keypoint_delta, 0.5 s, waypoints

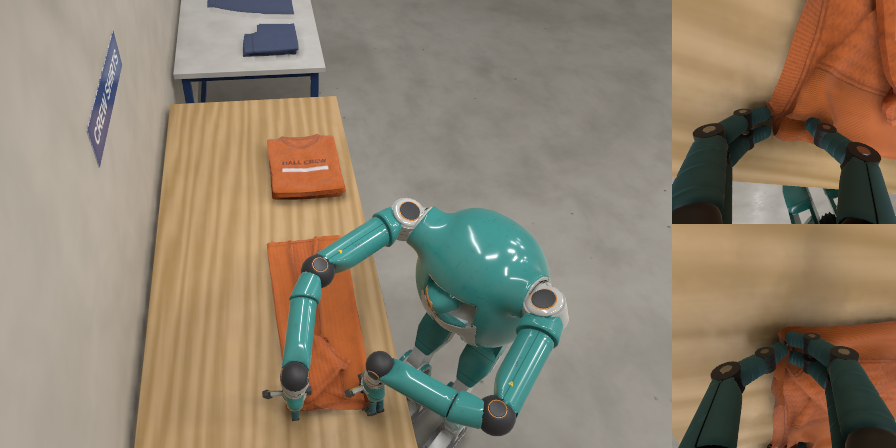R -74 1557 791, -4 99 16, -15 -17 97, 0, tips 0 -5 142, 12 9 145, -12 10 145. L 135 1556 813, -6 99 11, -36 -13 93, 38, tips 0 33 147, 12 -23 146, -12 -22 145. Base. Camera 2375, 2 72 70, 100 -3 0

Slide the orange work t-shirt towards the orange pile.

R499502499t500519489i500482492m500481491 L502504493507500484486495538t500476492i500513497m500513497 B500500500
